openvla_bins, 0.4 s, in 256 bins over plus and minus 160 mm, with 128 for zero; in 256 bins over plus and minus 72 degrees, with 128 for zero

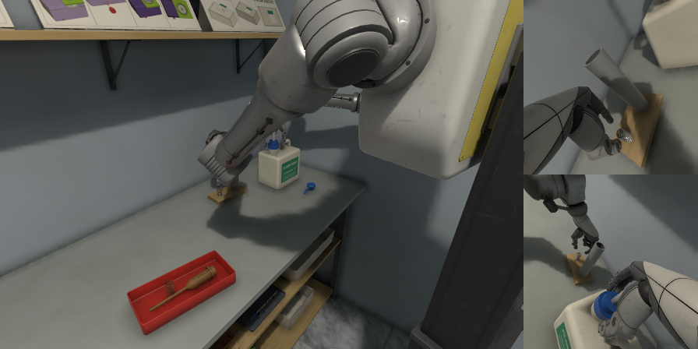R 53 -137 1250, 0 90 44, -99 -5 11, 57, tips 13 14 134, 26 87 135, 7 87 135, -11 44 71. L -179 25 1180, -11 90 42, 19 43 -88, 19, tips 15 -26 134, 17 -76 135, 7 -47 80, -11 -43 72. Base. Camera 629, 0 -90 -44

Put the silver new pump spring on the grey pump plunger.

128 128 127 128 126 127 113 129 132 128 128 124 128 128 122 128 128 128 128 128 143 135 128 128 128 46 128 128 128 128 128 128 128 128 128 128 128 128 128 128 128
